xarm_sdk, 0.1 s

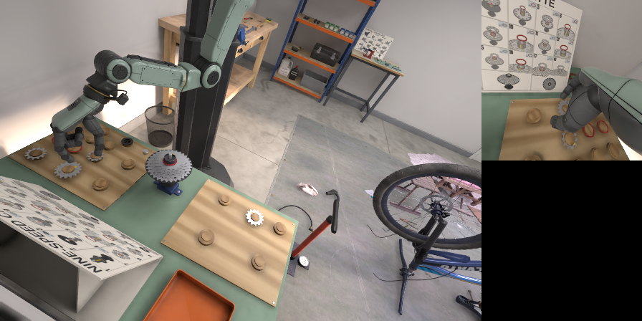R 338 -531 95, 25 4 -97, 18 -98 1, 29, tips 20 23 148, 20 90 150, 8 52 89, -13 48 80. Base. Camera 900 -448 637, -56 48 -68, 43 87 26
arm.set_servo_cartesian([337.8, -530.6, 95.0, 179.6, -14.9, 10.8])
arm.set_gripper_position(217)
arm.move_thumb(19.7, 22.5, 148.4)
arm.move_index(20.2, 89.8, 149.8)
arm.move_middle(7.8, 52.4, 89.5)
arm.move_ring(-13.4, 48.3, 80.0)
base.move(0.0, 0.0, 0.0)

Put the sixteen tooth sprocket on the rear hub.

arm.set_servo_cartesian([319.9, -568.3, 73.8, 179.4, -15.3, 7.8])
arm.set_gripper_position(228)
arm.move_thumb(19.7, 22.0, 148.5)
arm.move_index(20.0, 90.4, 149.8)
arm.move_middle(7.8, 52.5, 90.5)
arm.move_ring(-13.5, 48.4, 80.8)
base.move(0.1, 0.0, 0.0)
